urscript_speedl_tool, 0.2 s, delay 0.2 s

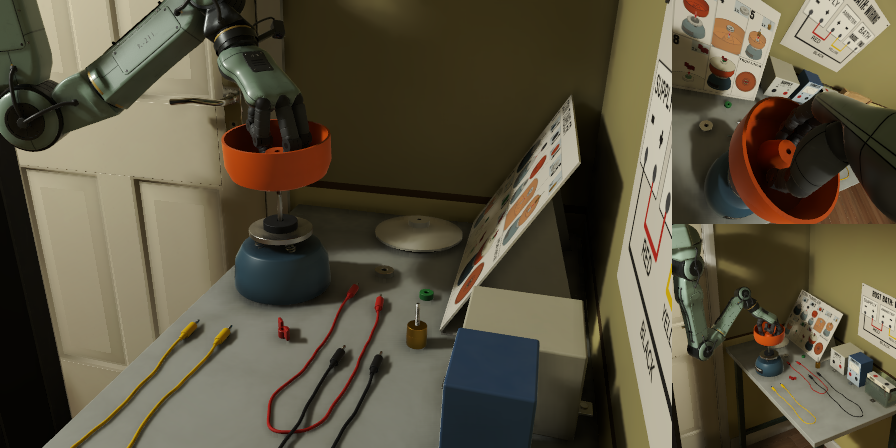R -89 272 911, 0 100 0, 59 0 -81, 42, tips 20 25 148, 32 87 150, 8 87 149, -13 52 68. Base. Camera 485, 0 38 92, 100 1 0

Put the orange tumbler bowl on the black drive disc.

speedl(in_tool([0.005, -0.004, 0.020, -0.15, -0.18, 0.00]), a=5)
rq_move(194)
set_thumb([0.000, 0.000, 0.000])
set_index([0.000, 0.000, 0.000])
set_middle([0.000, 0.000, 0.000])
set_ring([0.000, 0.000, 0.000])
set_base([0.000, 0.000, 0.00])
